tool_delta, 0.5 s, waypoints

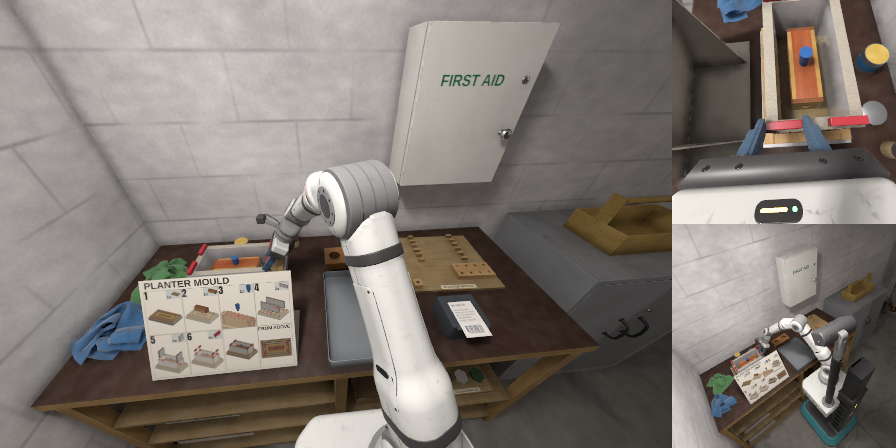R -233 549 547, -55 83 -5, -10 0 100, 51. Base. Head -5 36. Camera 705, 0 59 81, 100 0 0

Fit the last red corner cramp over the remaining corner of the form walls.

R500500500500499500511
